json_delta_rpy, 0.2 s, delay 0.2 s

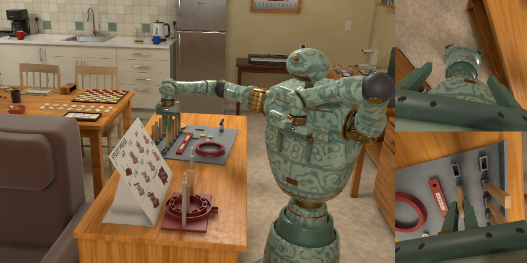R 273 -662 125, 1 -1 -100, 54 -84 2, 12. L 288 72 226, 0 0 -100, 0 -100 0, 110. Base. Camera 1534 828 832, -66 -67 -35, -72 70 2

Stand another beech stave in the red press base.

{"right": {"position": {"x": -0.1, "y": 0.3, "z": 3.6}, "grip": 0.00}}
